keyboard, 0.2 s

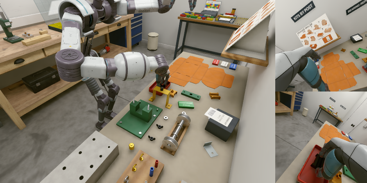R 164 622 848, -2 100 2, 56 0 83, 51, tips 22 25 153, 33 97 155, 9 96 154. L 293 194 1153, 0 100 0, -91 0 42, 119, tips 22 14 152, 30 -130 154, 6 -130 154. Base. Camera 656, 0 63 78, 100 0 0

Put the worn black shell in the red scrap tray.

R> d10 r22 s4 e2 z7 thumb -1 -9 0 index 1 4 0 middle 0 5 0
